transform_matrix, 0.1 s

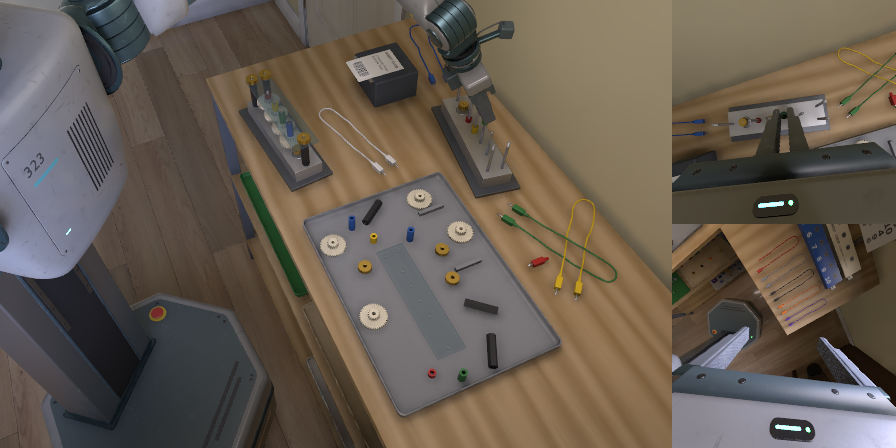R 332 -501 1228, 0 0 -100, 0 -100 0, 128. L 680 514 908, 37 21 -91, 49 -87 0, 13. Base. Camera 643 -458 1789, -17 57 -80, 97 26 -2
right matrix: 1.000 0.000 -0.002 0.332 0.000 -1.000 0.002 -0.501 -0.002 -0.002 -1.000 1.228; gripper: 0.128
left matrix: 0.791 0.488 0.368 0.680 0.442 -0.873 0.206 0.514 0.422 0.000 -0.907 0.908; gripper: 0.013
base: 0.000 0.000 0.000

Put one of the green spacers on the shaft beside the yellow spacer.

right matrix: 1.000 0.000 -0.001 0.332 0.000 -1.000 0.002 -0.501 -0.001 -0.002 -1.000 1.228
left matrix: 0.791 0.489 0.368 0.680 0.443 -0.872 0.207 0.514 0.423 -0.001 -0.906 0.880; gripper: 0.000
